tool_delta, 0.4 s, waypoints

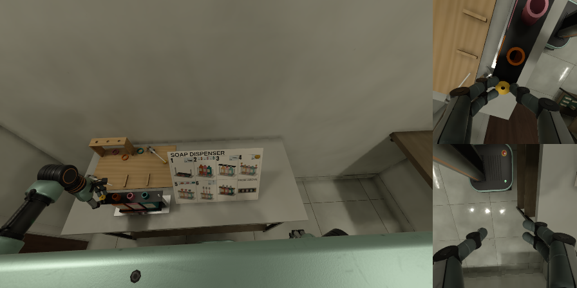R 299 727 21, 0 100 0, -5 0 100, 59, tips 0 -39 145, 12 38 146, -12 38 146. L -486 717 211, 0 100 0, 35 0 -94, 17, tips 0 16 146, 12 -18 146, -12 -17 146. Base. Camera 1685, 0 83 56, 100 0 0

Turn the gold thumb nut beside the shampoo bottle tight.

R500500500500500500501t500500500i500501500m500501500 L498498500500500601485t500487495i500510497m500509497 B500500500
